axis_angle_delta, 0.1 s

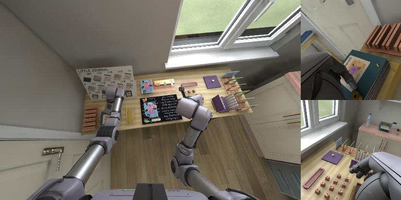R 455 -232 1152, 42 8 -90, 18 -98 0, 96, tips 15 -12 123, 26 105 124, 5 106 125, -16 106 122, -40 102 103. L 440 331 890, 0 0 -100, 94 -35 0, 12, tips 15 -27 124, 22 -66 125, 5 -43 74, -11 -40 66, -27 -38 59. Base. Camera 216 0 1722, 37 0 -93, 1 -100 0

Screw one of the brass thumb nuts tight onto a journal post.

right position: 0.0 0.0 0.0
left position: 0.0 0.0 0.0; rotation: -0.03 -0.25 -0.97 0.2; gripper: 1.1; thumb: 0.0 0.0 0.0; index: 0.0 0.2 0.0; middle: 0.0 0.0 0.0; ring: 0.0 0.0 -0.1; little: 0.0 0.0 0.0
base: 0.0 0.0 0.0
